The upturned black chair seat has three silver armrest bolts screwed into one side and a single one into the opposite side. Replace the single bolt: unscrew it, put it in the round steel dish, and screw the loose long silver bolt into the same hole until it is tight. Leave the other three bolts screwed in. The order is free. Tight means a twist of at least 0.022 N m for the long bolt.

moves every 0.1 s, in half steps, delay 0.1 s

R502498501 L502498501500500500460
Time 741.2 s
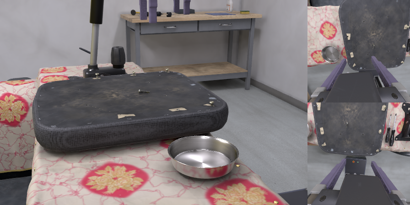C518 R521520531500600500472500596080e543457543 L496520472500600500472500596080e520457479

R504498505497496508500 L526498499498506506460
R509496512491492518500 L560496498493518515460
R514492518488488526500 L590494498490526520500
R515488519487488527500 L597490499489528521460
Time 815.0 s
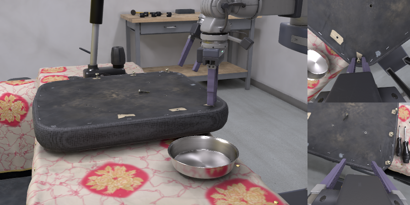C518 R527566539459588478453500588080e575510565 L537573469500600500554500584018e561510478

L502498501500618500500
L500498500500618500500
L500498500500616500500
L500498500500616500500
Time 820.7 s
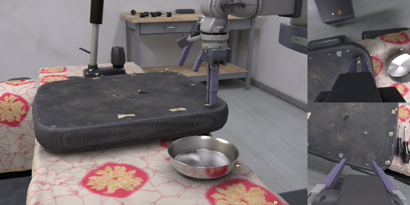C518 R527566539459588478453500588080e575510565 L537573469500600500517500401012e561510478

L502498501500552500500
L502498501500592500500
L500498500500612500500
L500498500500618500500
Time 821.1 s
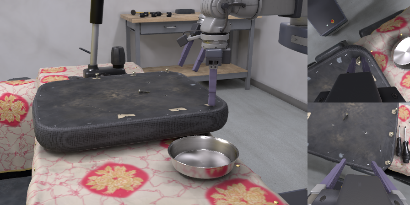C518 R527566539459588478453500588080e575510565 L538573469500600500463500407018e561510479

L500498500500618500500
L502498501500616500500
L500498503500616500500
L499498502500616500500
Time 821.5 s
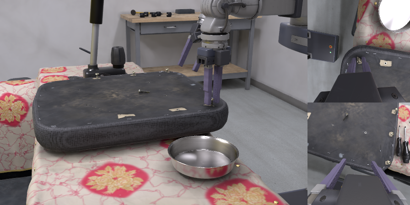C518 R527566539459588478453500588080e575510565 L538573469500600500406500465018e561510479

L500498500500616500500
L500498500500614500500
L502498501500618500500
L500498500500618500500
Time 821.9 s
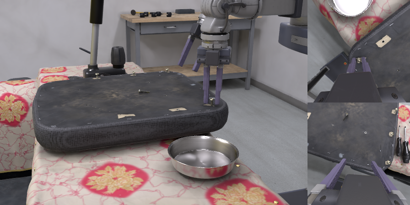C518 R527566539459588478453500588080e575510565 L537573469500600500411500546018e561510479

L500498500500616500500
L500498500500614500500
L502498501498616499500
L502498501498616499500
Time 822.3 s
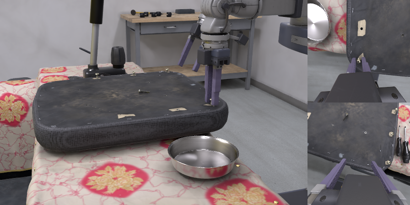C518 R527566539459588478453500588080e575510565 L538573469500600500475500597018e561510478

L502498501500616500500
L500498500500616500500
L500498500500616500500
L500498500500614500500
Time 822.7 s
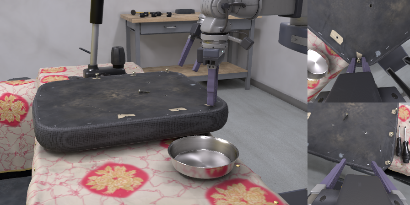C518 R527566539459588478453500588080e575510565 L538573469500600500554500584018e561510478

L500498500500616500500
L500498500500618500500
L502498501500618500500
L502498501500616500500
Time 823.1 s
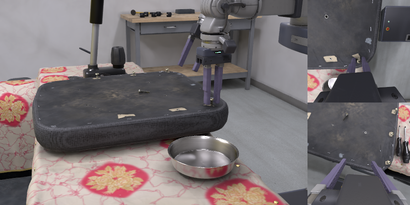C518 R527566539459588478453500588080e575510565 L538573469500600500599500516018e561510478

L500498500500614500500
L499498502499616502500
L500498500500616500500
L502498501500608500500
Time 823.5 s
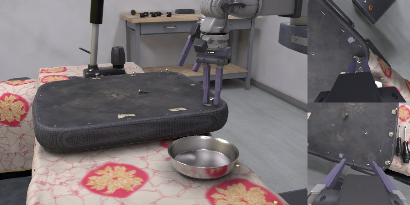C518 R527566539459588478453500588080e575510565 L538573469500600500578500438018e561510479

L500498500500568500500
L502498501500528500500
hold
hold
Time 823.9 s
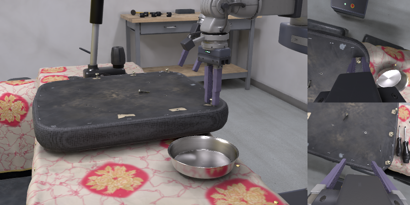C518 R527566539459588478453500588080e575510565 L538573469500600500555500417018e561510479

L500498500500496500492
L500498500500488500500
L500498500500450500500
L500498500500410500500
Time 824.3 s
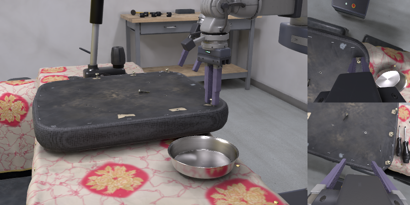C518 R527566539459588478453500588080e575510565 L538573469500600500567500426013e561510478

L500498500500388500500
L500498500499384502500
L500498500499384502497
L500498500500384500497
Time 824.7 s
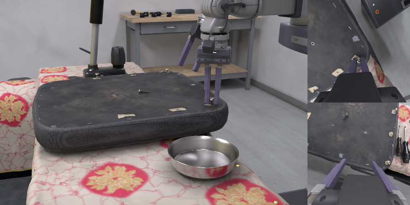C518 R527566539459588478453500588080e575510565 L538573469500600500600500498013e561510479

L500498500500384500497
L502498501500384500497
L502498501500382500497
L502498501500384500497
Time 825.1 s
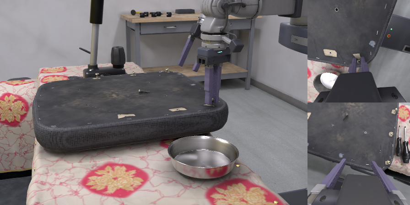C518 R527565539459588478453500588080e575510565 L537573469500600500569500572013e561510479

L502498501500382500497
L502498501500382500497
L502498501500384500505
L502498501502384501500
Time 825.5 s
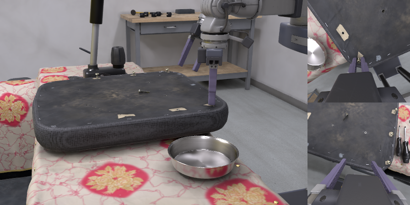C518 R527565539459588478453500588080e575510565 L537573469500600499493501600013e561510479

L502498501502384501500
L502498501503384500500
L502498501501382498500
L502498501501382498500
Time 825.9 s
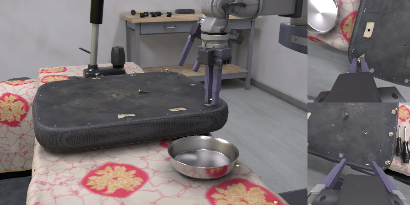C518 R527565539459588478453500588080e575510565 L538573469500600500421500561012e561510478

L502498501500384500500
L502498501500384500500
L502498501500384500500
L502498501500384500500
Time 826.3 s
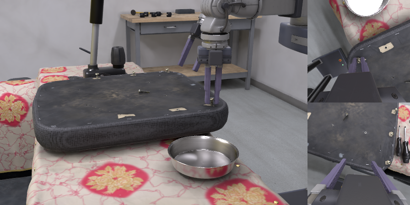C518 R527565539459588478453500588080e575510565 L538573469500600500401500483012e561510478

L502498501500382500500
L500498503500384500500
L500498503500384500500
L502498501502384501500
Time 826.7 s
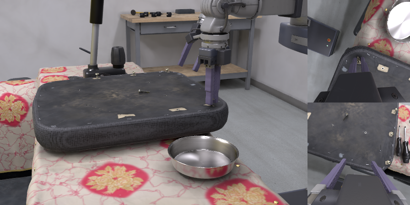C518 R527565539459588478453500588080e575510565 L538573469500600499446499416012e561510479

L500498500502384501500
L500498500500390500500
L502498501500428500500
L502498501500472500500
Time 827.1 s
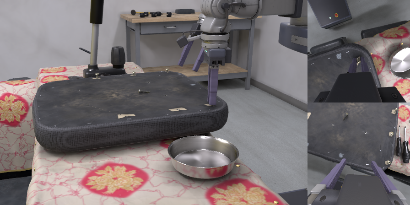C518 R527565539459588478453500588080e575510565 L538573469500600500514500401012e561510478

hold
hold
L500498500500500500500
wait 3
L500498500500500500500
hold
hold
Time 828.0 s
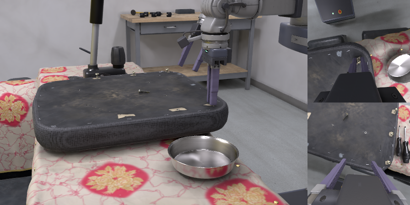C518 R527566539459588478453500588080e575510565 L538573469500600500518500402012e561510478

hold
L500498500500502500510
L500498500500504500505
L500498500500516500500
L502498501500554500500
L502498501500592500500
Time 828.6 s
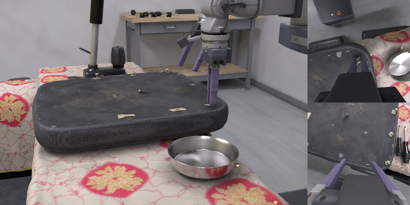C518 R527566539459588478453500588080e575510565 L538573469500600500502500400017e561510478

L499498502500612500500
L499498502500614500500
L500498500500616500500
L502498501500616500500
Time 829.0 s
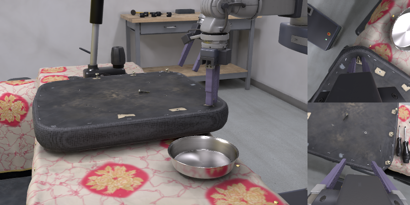C518 R527566539459588478453500588080e575510565 L537573469500600500429500430017e561510478

L502498501500618500500
L502498501500616500500
L500498500500616500500
L500498500500614500500
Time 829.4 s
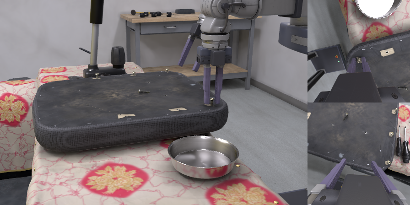C518 R527566539459588478453500588080e575510565 L538573469500600500400500506017e561510478

L500498500500614500500
L500498500500616500500
L500498500500616500500
L500498500499616502500
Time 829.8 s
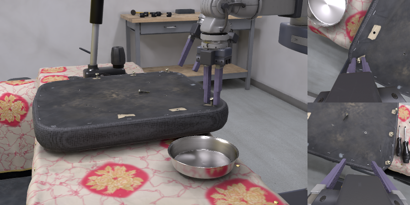C518 R527566539459588478453500588080e575510565 L537573469500600500437500578017e561510478

L502498501499618502500
L502498501500616500500
L500498500498616499500
L500498500498614499500
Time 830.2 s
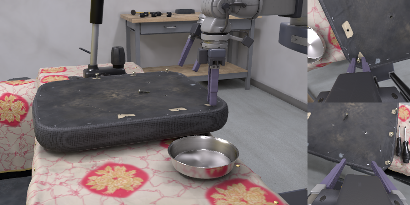C518 R527566539459588478453500588080e575510565 L538573469500600500516500599017e561510478

L502498501500616500500
L502498501500618500500
L500498500500616500500
L499498502500614500500
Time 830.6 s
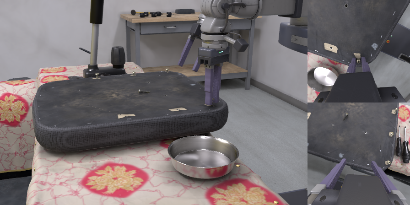C518 R527566539459588478453500588080e575510565 L538573469500600500584500554017e561510478

L500498500500614500500
L500498500500618500500
L500498500500616500500
L502498501500616500500
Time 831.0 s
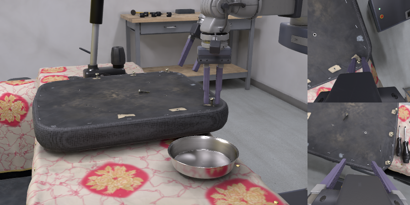C518 R527566539459588478453500588080e575510565 L537573469500600500597500475017e561510478

L502498501500616500500
L500498500500608500500
L500498500500570500500
L500498500500528500500
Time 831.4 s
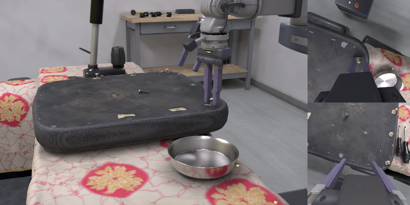C518 R527566539459588478453500588080e575510565 L537573469500600500557500418017e561510478

hold
hold
L502498501500498500493
L502498501500488500500
L502498501499450502500
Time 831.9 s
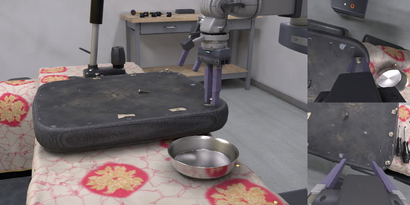C518 R527566539459588478453500588080e575510565 L538573469500600500556500417017e561510478

L500498500499410502500
L500498500500388500496
L500498500500384500500
L500498500500384500500
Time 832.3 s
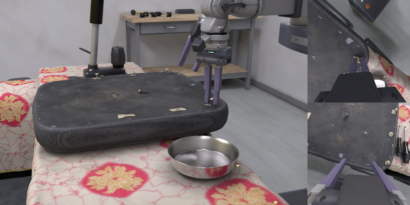C518 R527566539459588478453500588080e575510565 L538573469500600500594500467012e561510479

L500498500500384500500
L500498500500384500500
L500498500500384500500
L500498500500384500500
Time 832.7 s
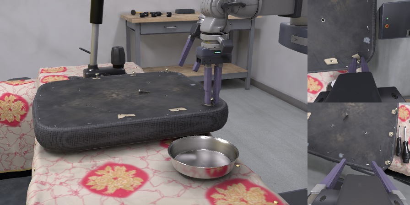C518 R527565539459588478453500588080e575510565 L537573469500600500588500548012e561510478

L500498500500384500500
L502498501500384500500
L502498501500382500500
L502498501500384500500
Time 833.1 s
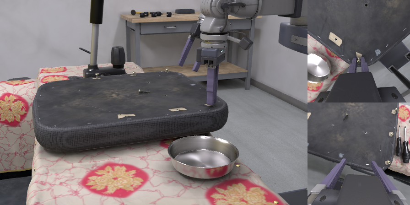C518 R527565539459588478453500588080e575510565 L537573469500600500524500597012e561510478

L502498501500384500500
L502498501500384500500
L502498501500384500500
L502498501500382500500
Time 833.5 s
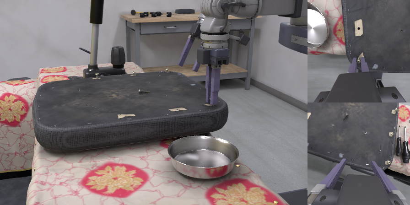C518 R527565539459588478453500588080e575510565 L537573469500600499444500583012e561510479

L502498501502384501500
L502498501502384501500
L502498501500384500500
L500498503501384498500
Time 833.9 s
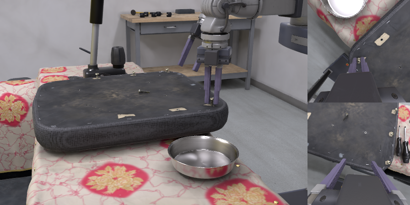C518 R527565539459588478453500588080e575510565 L538573469499600500401500514012e561510478

L500498503500384500500
L500498503500384500500
L500498503500382500500
L499498502502384501500
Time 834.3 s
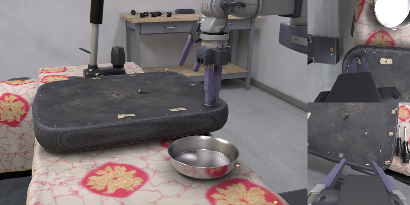C518 R527565539459588478453500588080e575510565 L538573469500600499423500436012e561510479

L499498502502386501500
L500498500500384500500
L500498500500392500500
L499498502500430500500
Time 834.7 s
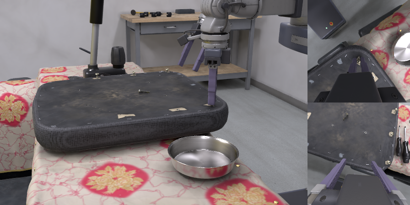C518 R527565539459588478453500588080e575510565 L538573469500600500495500400012e561510478

hold
hold
L500500500500500500500
hold
hold
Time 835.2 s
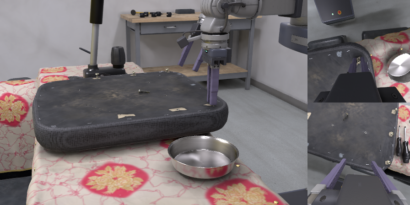C518 R527565539459588478453500588080e575510565 L538573469500600500517500401012e561510478

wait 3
L500498500500504500510
L499498502500514500505
L499498502500550500500
L500498500500592500500
L500498500500614500500
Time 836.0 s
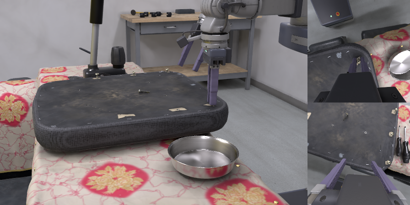C518 R527565539459588478453500588080e575510565 L538573469500600500494500400016e561510478

L502498501500618500500
L502498501500616500500
L499498502500616500500
L500498500500616500500
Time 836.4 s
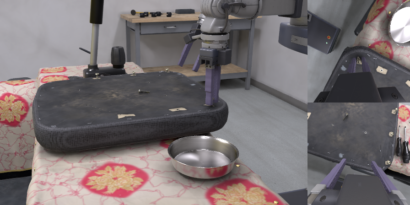C518 R527566539459588478453500588080e575510565 L538573469500600500422500438017e561510479

L500498500500616500500
L502498501500616500500
L502498501500616500500
L500498500500616500500
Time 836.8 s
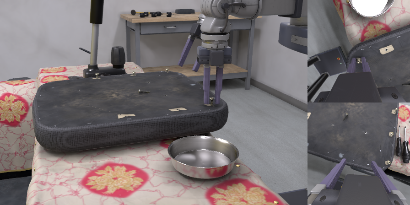C518 R527566539459588478453500588080e575510565 L538573469500600500401500516017e561510479

L500498500500616500500
L500498500500616500500
L502498501500618500500
L502498501498616499500
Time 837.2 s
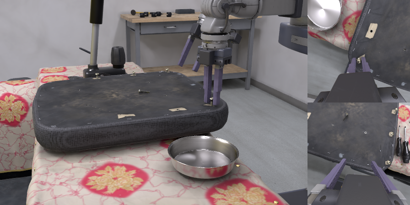C518 R527566539459588478453500588080e575510565 L538573469500600500446500584017e561510478

L500498500498614499500
L499498502500614500500
L500498500500616500500
L500498500500616500500
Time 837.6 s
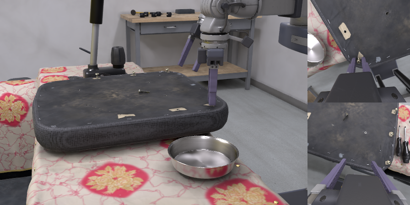C518 R527566539459588478453500588080e575510565 L537573469500600500526500597017e561510478

L500498500500616500500
L502498501500616500500
L502498501500616500500
L500498500500616500500
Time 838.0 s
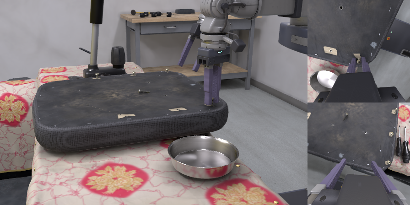C518 R527566539459588478453500588080e575510565 L538573469500600500589500546017e561510478

L500498500500616500500
L500498500500616500500
L502498501500616500500
L502498501500614500500
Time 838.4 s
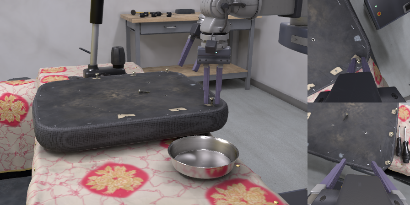C518 R527566539459588478453500588080e575510565 L537573469500600500594500465017e561510478

L502498501500608500500
L500498500500572500500
hold
hold
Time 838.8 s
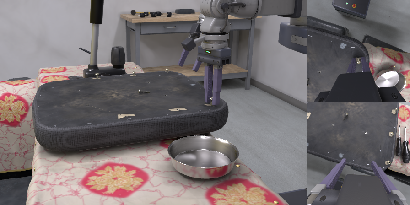C518 R527566539459588478453500588080e575510565 L538573469500600500556500417017e561510479

hold
L500498500502498501492
L500498500502488501500
L502498501500450500500
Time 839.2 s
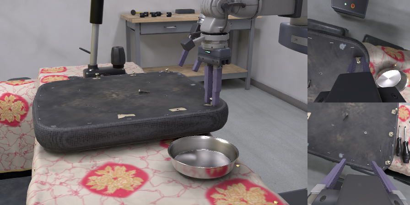C518 R527566539459588478453500588080e575510565 L538573469500600500558500419017e561510478

L500498503500410500500
L499498502500390500500
L500498500500384500500
L500498500500384500500
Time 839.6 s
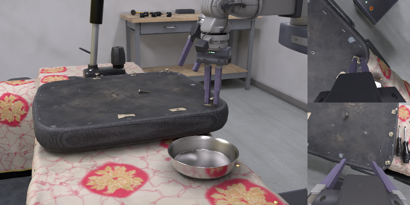C518 R527566539459588478453500588080e575510565 L538573469500600500597500477013e561510478

L500498500500384500500
L500498500500384500500
L500498500500382500500
L502498501500384500500
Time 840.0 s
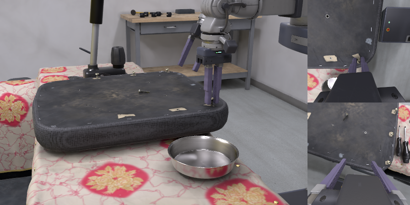C518 R527565539459588478453500588080e575510565 L537573469500600500582500557013e561510478

L502498501500386500500
L502498501500384500500
L502498501501384498500
L502498501501382498500
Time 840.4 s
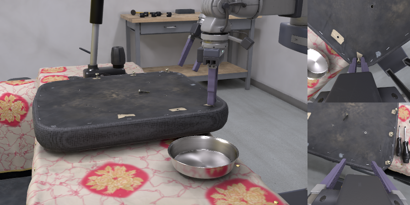C518 R527565539459588478453500588080e575510565 L537573469500600500514500599013e561510479

L502498501500384500500
L502498501500386500500
L502498501500384500500
L502498501503382500500
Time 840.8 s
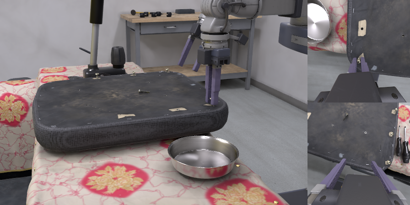C518 R527565539459588478453500588080e575510565 L538573469500600499436500577013e561510479

L502498501502384501500
L502498501500384500500
L502498501500382500500
L502498501501384498500
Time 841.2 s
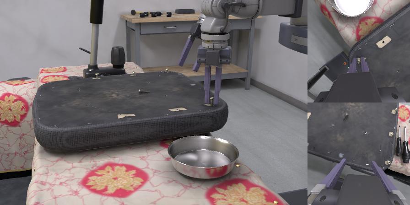C518 R527565539459588478453500588080e575510565 L538573469500600499400500503013e561510479

L502498501500384500500
L502498501500384500500
L500498503500384500500
L499498502502384501500
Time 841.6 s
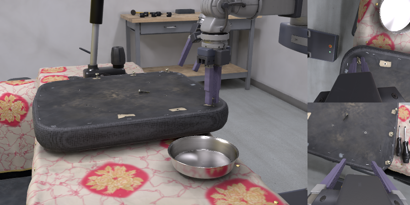C518 R527565539459588478453500588080e575510565 L538573469500600500430500429013e561510479

L500498500502382501500
L500498500500384500500
L502498501500392500500
L502498501500432500500
